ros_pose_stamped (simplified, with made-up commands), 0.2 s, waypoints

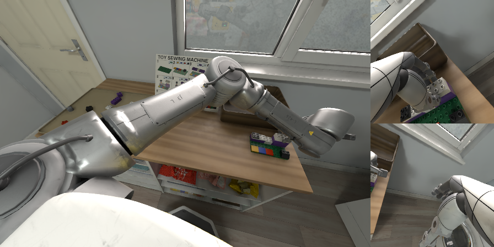R 462 -470 248, 0 0 -100, 97 -26 0, 104, tips 9 -10 133, 25 112 135, 7 113 135, -11 113 131. L 622 -253 64, 1 0 -100, -99 -16 -1, 25, tips 15 -28 133, 26 -69 134, 6 -69 134, -11 -47 60. Base. Head 24 48. Camera 121 30 535, 61 27 -74, 41 -91 0
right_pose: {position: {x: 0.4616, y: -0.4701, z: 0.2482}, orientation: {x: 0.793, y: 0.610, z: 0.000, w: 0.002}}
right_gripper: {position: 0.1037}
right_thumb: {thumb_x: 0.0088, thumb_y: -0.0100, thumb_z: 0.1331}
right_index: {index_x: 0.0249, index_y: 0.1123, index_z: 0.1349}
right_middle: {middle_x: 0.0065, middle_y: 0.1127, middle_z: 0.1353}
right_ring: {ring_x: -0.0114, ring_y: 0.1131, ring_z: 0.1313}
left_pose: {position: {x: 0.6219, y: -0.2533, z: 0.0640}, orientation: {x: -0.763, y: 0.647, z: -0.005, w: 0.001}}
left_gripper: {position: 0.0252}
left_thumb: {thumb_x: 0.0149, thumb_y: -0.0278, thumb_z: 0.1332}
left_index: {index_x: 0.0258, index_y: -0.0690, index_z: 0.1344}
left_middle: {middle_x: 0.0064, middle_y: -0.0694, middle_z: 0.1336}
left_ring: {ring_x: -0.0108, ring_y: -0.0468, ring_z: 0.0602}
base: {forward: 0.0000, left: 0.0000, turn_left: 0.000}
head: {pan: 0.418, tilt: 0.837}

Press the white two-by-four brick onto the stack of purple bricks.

right_pose: {position: {x: 0.4641, y: -0.4710, z: 0.2472}, orientation: {x: 0.793, y: 0.610, z: -0.001, w: 0.001}}
left_pose: {position: {x: 0.6219, y: -0.2531, z: 0.0631}, orientation: {x: -0.763, y: 0.646, z: 0.000, w: 0.000}}
left_gripper: {position: 0.0107}
left_thumb: {thumb_x: 0.0159, thumb_y: -0.0428, thumb_z: 0.1292}
left_index: {index_x: 0.0248, index_y: -0.0620, index_z: 0.1324}
left_middle: {middle_x: 0.0064, middle_y: -0.0634, middle_z: 0.1316}
left_ring: {ring_x: -0.0108, ring_y: -0.0462, ring_z: 0.0603}
